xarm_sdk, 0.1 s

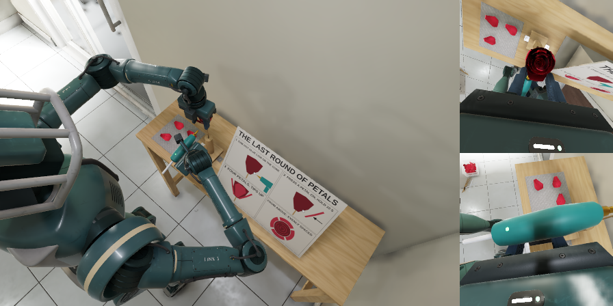R 385 -11 151, 16 60 -78, 98 -1 19, 44. L 477 -20 271, 3 0 -100, 16 -99 0, 39. Base. Camera 141 -444 1062, 35 31 -89, 65 -76 -1
right.set_servo_cartesian([384.9, -10.7, 151.4, 166.4, -36.5, 97.7])
right.set_gripper_position(342)
left.set_servo_cartesian([477.2, -19.7, 271.2, 179.8, -1.5, 9.5])
left.set_gripper_position(305)
base.move(0.0, 0.0, 0.0)

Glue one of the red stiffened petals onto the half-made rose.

right.set_servo_cartesian([385.2, -11.0, 152.2, 166.3, -36.6, 97.7])
right.set_gripper_position(332)
left.set_servo_cartesian([477.1, -24.6, 270.9, 179.7, 0.1, 18.6])
base.move(0.1, -0.2, 0.0)
